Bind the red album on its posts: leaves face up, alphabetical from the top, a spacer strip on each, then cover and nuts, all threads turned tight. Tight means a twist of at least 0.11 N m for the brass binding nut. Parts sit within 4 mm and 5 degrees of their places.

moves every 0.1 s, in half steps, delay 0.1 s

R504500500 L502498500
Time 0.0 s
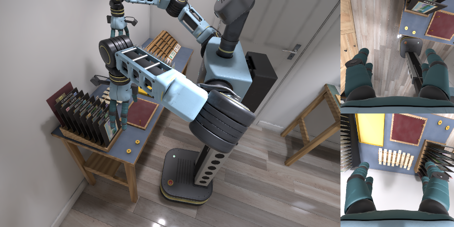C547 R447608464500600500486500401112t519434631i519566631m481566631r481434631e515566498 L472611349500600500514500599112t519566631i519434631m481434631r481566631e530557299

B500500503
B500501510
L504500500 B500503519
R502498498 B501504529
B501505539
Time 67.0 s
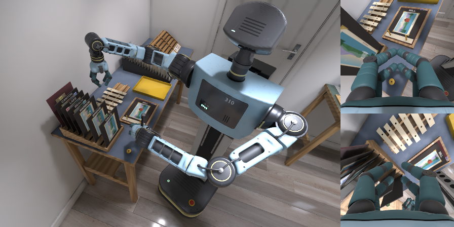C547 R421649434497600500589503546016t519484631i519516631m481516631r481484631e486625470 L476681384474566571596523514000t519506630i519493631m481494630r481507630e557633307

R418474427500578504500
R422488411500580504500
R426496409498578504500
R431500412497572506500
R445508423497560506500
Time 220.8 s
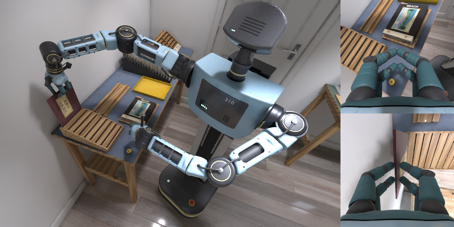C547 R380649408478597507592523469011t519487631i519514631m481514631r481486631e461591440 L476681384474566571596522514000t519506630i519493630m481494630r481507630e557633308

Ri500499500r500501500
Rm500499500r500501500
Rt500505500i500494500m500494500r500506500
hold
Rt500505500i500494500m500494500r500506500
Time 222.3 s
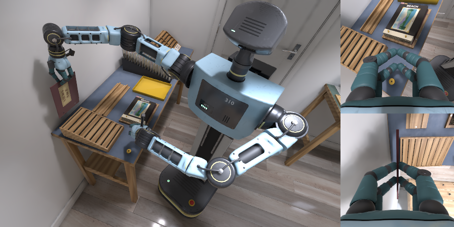C547 R387637419485599495594513467000t519494629i519507631m481507631r481494630e464592448 L476681384474566571596522514000t519506630i519493630m481494630r481507630e557633308

R611502658456496498500e574676569
R614506667458500498500e583624558
R614508669458500496500e589572558
R614510661458504494500i500460465m500460465e591532562
R613520630457510486500e593512558
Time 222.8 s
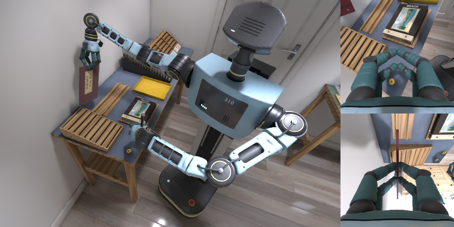C547 R409637452486592462595501467000t519494629i519507631m481507631r481494630e481624466 L476681384474566571596522514000t519506630i519493630m481494630r481507630e557633307

R610532594454520478500e588512548
R606548553453530466500e585520536
R604562525450536457500e584534521
R604570509448540451500e585544512
R604574503446540449500e586550502
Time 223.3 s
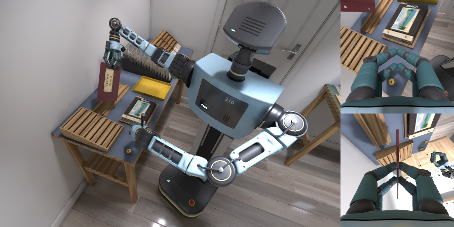C547 R431646467493575434584469456000t519494629i519507631m481507631r481494630e500630475 L476681384474566571596523514000t519506630i519493630m481494630r481507630e557633308

R606574503446540449500e589548496
R606574503446540449500e593538494
R606574501446540449500e593538488
R606576501446540449500t500524484e590538480
R606576499446540449500e590530478
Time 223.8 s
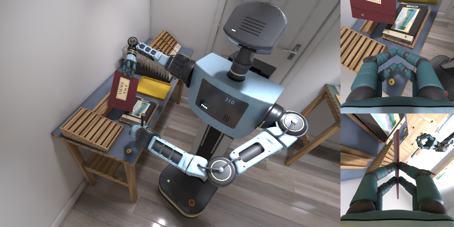C547 R453662467492546412550426456000t519494629i519507631m481507631r481494630e520640475 L476681384474566571596523514000t519506630i519493630m481494630r481507630e557633308

R606576499446540449500e587526472
R604574499448540451500
R600572499450538453500
R582568499459532460500
R562558497470522471500
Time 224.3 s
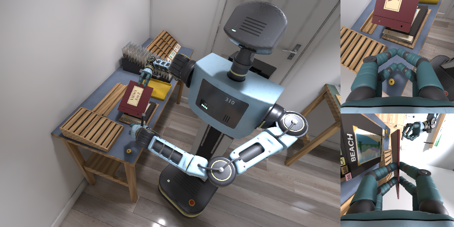C547 R474678467475516405509402482000t519495629i519507631m481507631r481495630e539647468 L476681384474566571596523514000t519506630i519493630m481494630r481507630e556633308

R536542497483512482500 Lr500497499
R518528498t500523486i500459464m500459464r500537468
R506514499496502498500
hold
R502500500500500500500
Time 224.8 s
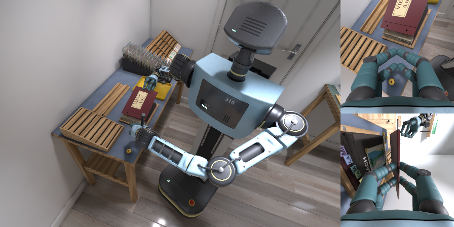C547 R480685466468508405497400492000t519495629i519507631m481507631r481495630e543649464 L476681384474566571596523514000t519506630i519493630m481494630r481507630e556633308

hold
hold
hold
Ri500459462m500459463
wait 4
R500498498
Lr500496499
hold
hold
R501510494496500502500
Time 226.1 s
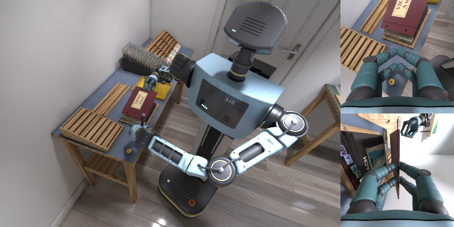C547 R480685466469509406497400492000t519495629i519507631m481507631r481495630e542649464 L476681384474566571596523514000t519506630i519493630m481494630r481507630e556633308

R499520492494500503500
R497526490494502503500e480506500
R499524492494502501500t500522487m500459462r500537469e484502503
R501520494
R502516496
